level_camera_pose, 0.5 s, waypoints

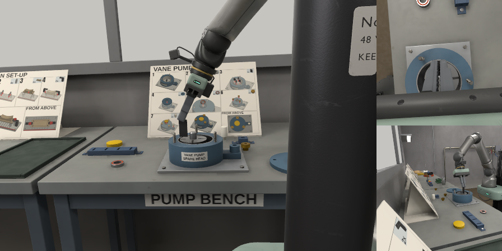R -22 143 741, -44 90 4, 7 0 100, 3. Camera 272, -1 22 97, 100 4 0
R494536435456590504507500600003

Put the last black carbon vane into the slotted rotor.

R495538435456590504508500600000
